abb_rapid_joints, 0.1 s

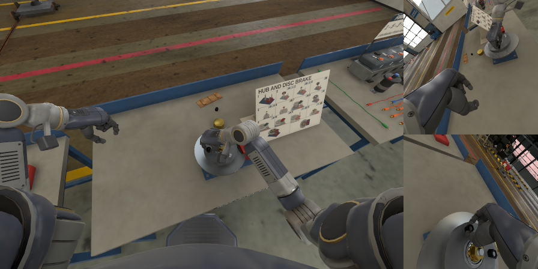R joints 45 21 -74 99 37 -71 -27, 423 -31 133, 0 0 -100, 51 86 0, 3, tips 13 36 123, 16 63 125, 6 45 63, -10 43 56, -22 42 51. L joints 84 48 -58 113 78 -99 -32, 381 308 311, 0 0 -100, -70 71 0, 16, tips 15 -25 124, 15 -69 125, 6 -43 74, -10 -40 66, -22 -39 59. Torso joints 729. Base. Head 0 57. Camera 102 1 756, 54 0 -84, 0 -100 0
T_ROB_R: MoveAbsJ [45.3,21.0,-73.6,99.2,37.2,-70.9,-27.3], vmax, fine, tool0;
T_ROB_R: g_MoveTo 2.8;
T_ROB_R: Set_thumb [12.7,36.0,123.0];
T_ROB_R: Set_index [16.1,62.6,125.0];
T_ROB_R: Set_middle [6.3,45.1,62.6];
T_ROB_R: Set_ring [-10.1,42.6,55.8];
T_ROB_R: Set_little [-22.0,41.7,51.0];
T_ROB_L: MoveAbsJ [84.4,48.0,-57.7,113.3,78.1,-98.7,-32.0], vmax, fine, tool0;
T_ROB_L: g_MoveTo 16.3;
T_ROB_L: Set_thumb [15.1,-24.7,124.4];
T_ROB_L: Set_index [15.1,-69.0,125.2];
T_ROB_L: Set_middle [6.1,-43.0,74.1];
T_ROB_L: Set_ring [-10.0,-40.4,65.7];
T_ROB_L: Set_little [-21.6,-38.8,59.3];
Set_torso [728.9];
Set_base [0.0,0.0,0.0];
Set_head [0.1,57.3];

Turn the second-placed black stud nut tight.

T_ROB_R: MoveAbsJ [45.8,15.7,-73.5,102.2,25.6,-70.5,-16.4], vmax, fine, tool0;
T_ROB_R: g_MoveTo 0.0;
T_ROB_R: Set_thumb [21.9,77.5,97.3];
T_ROB_R: Set_index [25.8,17.1,95.4];
T_ROB_R: Set_middle [6.3,44.6,62.9];
T_ROB_R: Set_ring [-10.3,42.6,55.7];
T_ROB_R: Set_little [-21.5,41.6,51.0];
T_ROB_L: MoveAbsJ [84.3,48.0,-57.7,113.2,78.0,-98.6,-32.0], vmax, fine, tool0;
T_ROB_L: g_MoveTo 15.8;
T_ROB_L: Set_thumb [15.4,-24.9,124.3];
T_ROB_L: Set_index [14.9,-69.2,125.2];
T_ROB_L: Set_middle [6.1,-43.0,73.8];
T_ROB_L: Set_ring [-10.0,-40.4,65.0];
T_ROB_L: Set_little [-21.4,-38.9,59.3];
Set_base [0.0,-0.1,0.0];
